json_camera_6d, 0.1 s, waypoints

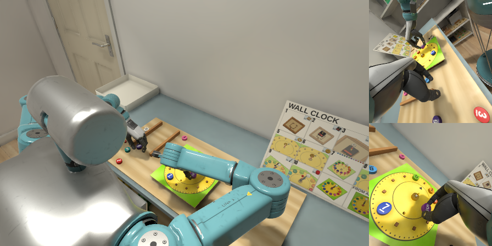R 34 192 909, 4 77 64, 68 -49 55, 10, tips 15 29 124, 16 64 125, 6 45 63. L -194 107 1018, 5 78 63, -91 -22 35, 19, tips 15 -23 124, 15 -71 126, 7 -43 74. Base. Camera 801, -4 -78 -62
{"right": {"position": [0.034, 0.192, 0.909], "rotation": [-0.731, -0.415, 0.541, 0.681, -0.485, 0.548], "gripper": 0.010, "thumb": [0.015, 0.029, 0.124], "index": [0.016, 0.064, 0.125], "middle": [0.006, 0.045, 0.063]}, "left": {"position": [-0.194, 0.107, 1.018], "rotation": [-0.411, 0.588, -0.696, -0.910, -0.223, 0.349], "gripper": 0.019, "thumb": [0.015, -0.023, 0.124], "index": [0.015, -0.071, 0.126], "middle": [0.007, -0.043, 0.074]}, "base": [0.000, 0.000, 0.000]}

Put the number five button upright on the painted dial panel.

{"right": {"position": [0.008, 0.223, 0.889], "rotation": [-0.554, -0.501, 0.665, 0.831, -0.375, 0.410], "gripper": 0.000, "thumb": [0.016, 0.042, 0.121], "index": [0.017, 0.054, 0.122], "middle": [0.006, 0.045, 0.063]}, "left": {"position": [-0.247, 0.084, 1.060], "rotation": [-0.413, 0.587, -0.696, -0.910, -0.228, 0.347], "gripper": 0.020, "thumb": [0.015, -0.023, 0.124], "index": [0.016, -0.071, 0.126], "middle": [0.007, -0.043, 0.074]}, "base": [0.000, 0.000, 0.000]}
